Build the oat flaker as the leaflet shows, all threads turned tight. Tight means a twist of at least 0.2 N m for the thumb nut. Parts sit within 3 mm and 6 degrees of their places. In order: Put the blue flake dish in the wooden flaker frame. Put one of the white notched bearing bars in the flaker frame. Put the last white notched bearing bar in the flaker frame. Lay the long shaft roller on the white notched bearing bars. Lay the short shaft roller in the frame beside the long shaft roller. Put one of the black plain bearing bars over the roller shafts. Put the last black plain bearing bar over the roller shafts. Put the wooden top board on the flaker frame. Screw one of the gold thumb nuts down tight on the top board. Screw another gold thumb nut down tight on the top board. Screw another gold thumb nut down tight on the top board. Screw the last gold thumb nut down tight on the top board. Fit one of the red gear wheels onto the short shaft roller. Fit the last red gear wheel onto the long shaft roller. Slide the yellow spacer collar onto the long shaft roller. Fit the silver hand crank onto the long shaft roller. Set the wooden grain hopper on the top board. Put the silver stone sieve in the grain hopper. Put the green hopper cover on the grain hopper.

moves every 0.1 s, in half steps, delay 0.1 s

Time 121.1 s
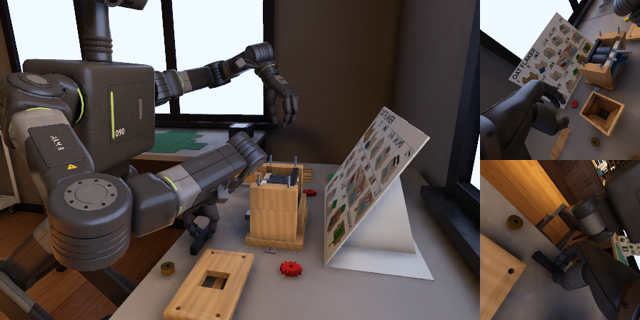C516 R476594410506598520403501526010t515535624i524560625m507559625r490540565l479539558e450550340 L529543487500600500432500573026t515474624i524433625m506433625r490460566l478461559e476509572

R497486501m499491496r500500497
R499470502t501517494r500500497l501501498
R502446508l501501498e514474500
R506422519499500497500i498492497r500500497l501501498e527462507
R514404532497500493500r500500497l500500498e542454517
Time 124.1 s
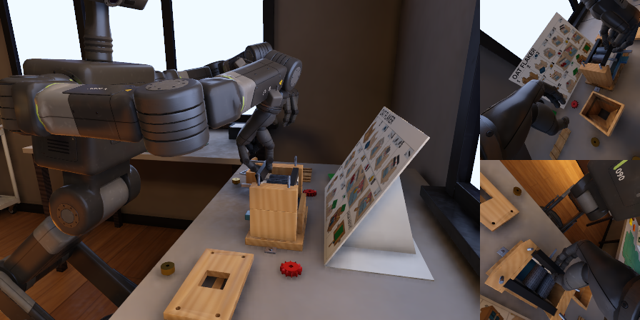C516 R511560427533593513407531520009t515536624i523560625m506559625r490542556l478541551e473520360 L529543487500600500432500573026t515474624i524433625m506433625r490460566l478461559e476509572

R494500498506500509500
R498498499506500519500
R502498497508500530500e511506522
R505500496511500537500e514498529
R505502496511500534500e516492530
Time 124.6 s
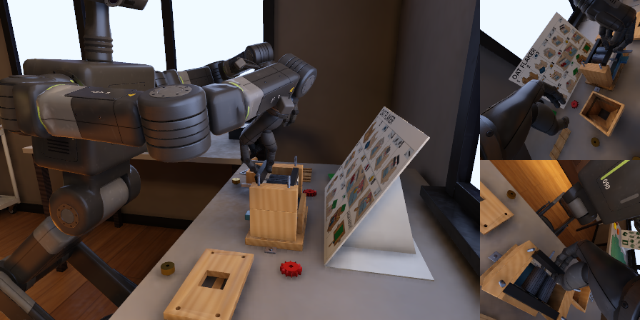C516 R511561427514597520403510521009t515535624i523560625m506559625r490542556l478541551e475522364 L530543487500600500432500573026t515474624i524433625m506433625r490460566l478461559e476509572

R505502496507500525500
R502506497503500517500e508496520
R499510497
R499514497e502492504
R498514499
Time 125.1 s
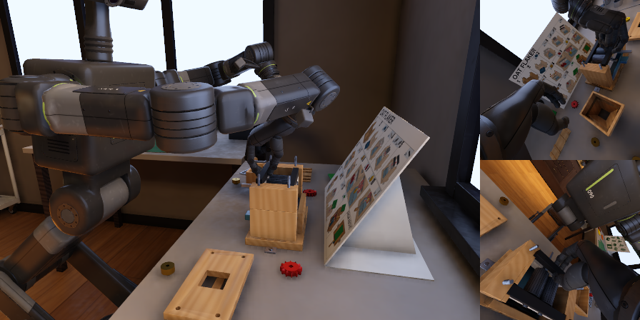C516 R512563426501597523402496521009t515535624i523560625m506559625r490542556l478541551e477521368 L529543487500600500432500573026t515474624i524433625m506433625r490460566l478461559e476509572

R498510499
R498506499
hold
hold
Rt500516494r500501499
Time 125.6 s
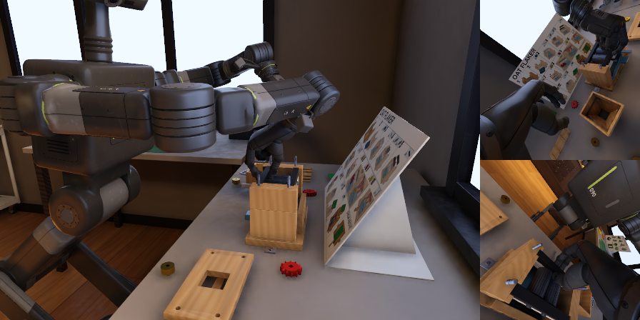C516 R512565426502597523402497522009t515536624i523560625m506559625r490542556l478541551e477521368 L529543487500600500432500573026t515474624i524433625m506433625r490460566l478461559e476509572

hold
hold
hold
hold
hold
hold
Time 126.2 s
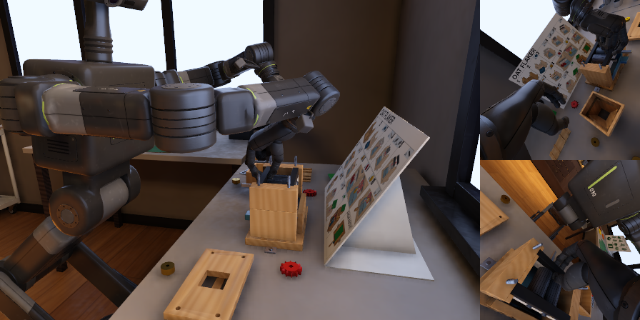C516 R512565426502597523402497522009t515536624i523560625m506559625r490543556l478541551e477521368 L529543487500600500432500573026t515474624i524433625m506433625r490460566l478461559e476509572

hold
hold
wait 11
Rt500509498i499495499m500495498
Rt500501500i500499500m500499500
Rt500499500i500501500m500501500
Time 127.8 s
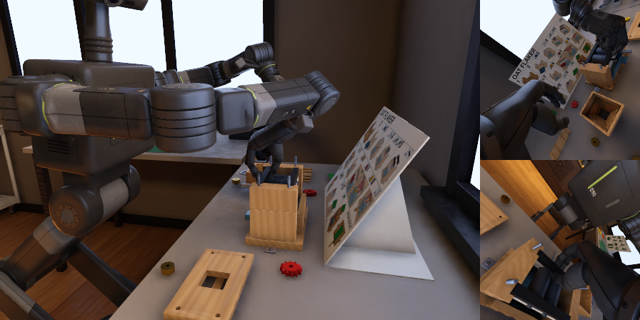C516 R512565426502597523402497522011t516535624i523561625m506560626r490543556l478542551e477521368 L529543487500600500432500573026t515474624i524433625m506433625r490460566l478461559e476509572

Rt500498500i500501500m500501500
Rt500498500i500502500m500502500
Rt499497500i500502500m500502500
Rt499491500i500507499m500507499r500499502l500499502
Rt499489500i500505500m500505499r500498506l500499503
Rt499488500i500503500r500499505l501497504
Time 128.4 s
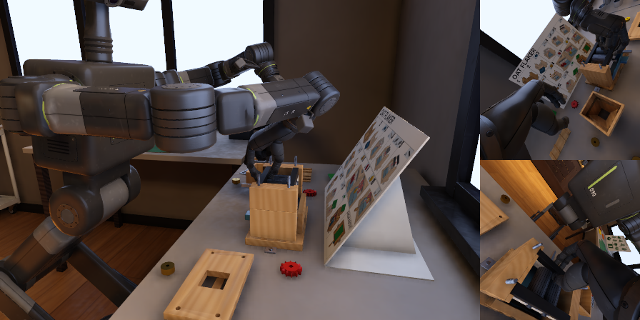C516 R512565426502597523402497522019t516532624i523566625m506565625r490542557l478541552e477521368 L529543487500600500432500573026t515474624i524433625m506433625r490460566l478461559e476509572

Rr500499503l501499505
R498492499t498493501r500500502
R498478499r500500502l500500503
R498466499t498498501r500500502
R497462498t500504500r500500502l500500502
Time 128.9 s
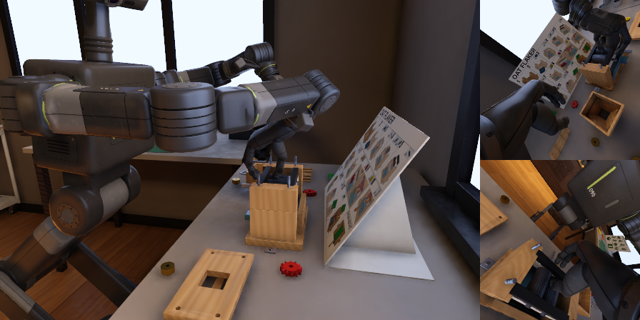C516 R512563426502597523402496522032t514521624i523567625m506567625r490541563l479539558e477519368 L529543487500600500432500573026t515474624i524433625m506433625r490460566l478461559e476509572

R497468498t501505500r500500502
R497482498r500500502
hold
R498498499t500501500r500499501
hold
R496496499t500497500i500503500m500503500
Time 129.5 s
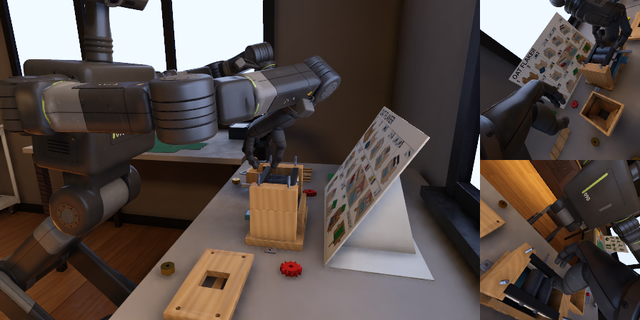C516 R512558426501597523402496522027t515526624i523567625m506567625r490540566l479539560e477518368 L529543487500600500432500573026t515474624i524433625m506433625r490460566l478461559e476509572

R485488497t500493500i500507500m500507500
R470476491e490484476
R444460479497502501500
R421452463494502501500
R411464443490502500500
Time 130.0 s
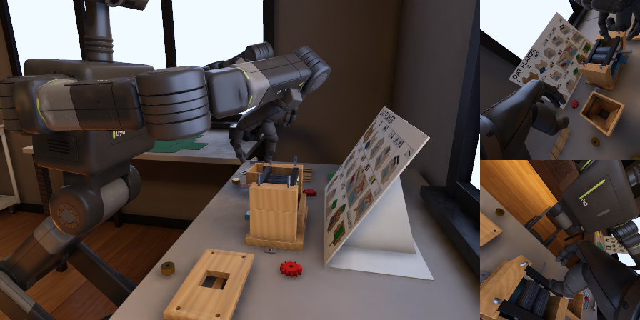C516 R502551422502598521403497522040t515519624i524574625m506574625r490540566l479539560e472514358 L529543487500600500432500573026t515474624i524433625m506433625r490460566l478461559e476509572

R411482424487502501500e446488419
R422510409488502504500e439500419
R436530400488502504500e436510424
R449550394488502504500e435514433
R459560394486502503500e434504440
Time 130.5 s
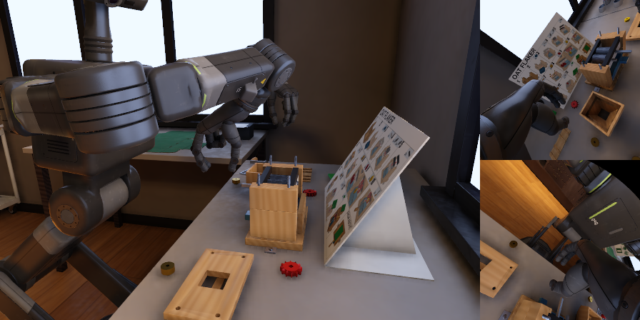C516 R484555399501600510403499524041t515519624i524574625m506574625r490540566l479539560e456514338 L529543487500600500432500573026t515474624i524433625m506433625r490460566l478461559e476509572

R468570398489502502500e438508450
R475576400489502502500e442522457
R476580408492500502500e449530465
R479580418493500500500e454530471
R484562438
